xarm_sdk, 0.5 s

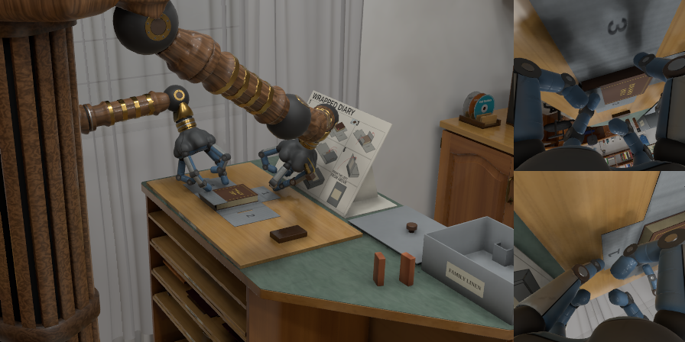R 804 -189 31, -2 53 -85, -2 85 53, 15, tips 0 -1 179, 34 0 132, 0 34 132, -35 0 132. L 666 -33 53, -14 -49 -86, 99 -5 -14, 76, tips 0 84 179, 34 0 132, 0 -11 178, -35 0 132. Base. Camera -1124 -1107 902, 83 42 -36, 46 -89 0
right.set_servo_cartesian([804.1, -189.2, 31.4, 148.1, -0.2, -178.3])
right.set_gripper_position(66)
right.move_thumb(0.0, -0.6, 178.9)
right.move_index(34.5, 0.1, 132.2)
right.move_middle(0.2, 34.3, 132.2)
right.move_ring(-34.6, 0.4, 132.5)
left.set_servo_cartesian([665.9, -32.7, 53.1, -170.8, 29.2, 91.8])
left.set_gripper_position(331)
left.move_thumb(0.0, 84.4, 178.8)
left.move_index(34.1, -0.2, 132.0)
left.move_middle(-0.1, -11.4, 178.2)
left.move_ring(-34.6, -0.2, 132.2)
base.move(0.0, 0.0, 0.0)

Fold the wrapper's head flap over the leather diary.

right.set_servo_cartesian([798.0, -185.3, 27.7, 148.0, -0.4, -178.3])
right.move_thumb(0.0, -0.5, 178.9)
right.move_index(34.6, 0.0, 132.1)
right.move_middle(0.2, 34.4, 132.1)
right.move_ring(-34.7, 0.4, 132.4)
left.set_servo_cartesian([665.2, -31.8, 49.7, -171.2, 29.0, 91.4])
left.set_gripper_position(303)
left.move_thumb(0.0, 83.8, 178.7)
left.move_index(34.2, -0.2, 132.5)
left.move_middle(7.0, -4.6, 176.9)
left.move_ring(-34.4, -0.3, 132.6)
